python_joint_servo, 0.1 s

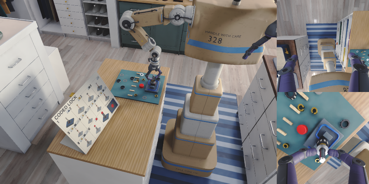R joints 9 84 -103 131 5 -48 -38, 12 -398 97, -1 -2 -100, -58 82 -1, 23, tips 0 -22 130, 0 18 131. L joints 155 -14 -146 65 -43 85 -97, 396 82 616, 1 0 -100, 0 -100 0, 126, tips 0 75 146, 0 -74 147. Torso joints 736. Base. Camera 1119 -258 1062, -69 -16 -70, -22 98 -1
right.servo_j([0.161, 1.466, -1.800, 2.280, 0.093, -0.832, -0.658])
right.gripper.move(0.023)
right.move_thumb(0.000, -0.022, 0.130)
right.move_index(0.000, 0.018, 0.131)
left.servo_j([2.708, -0.243, -2.550, 1.132, -0.749, 1.482, -1.689])
left.gripper.move(0.126)
left.move_thumb(0.000, 0.075, 0.146)
left.move_index(0.000, -0.074, 0.147)
torso.move(0.736)
base.move(0.000, 0.000, 0.000)

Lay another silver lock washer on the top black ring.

right.servo_j([0.155, 1.434, -1.800, 2.241, 0.098, -0.825, -0.654])
right.gripper.move(0.020)
right.move_thumb(0.000, -0.020, 0.130)
right.move_index(0.000, 0.017, 0.130)
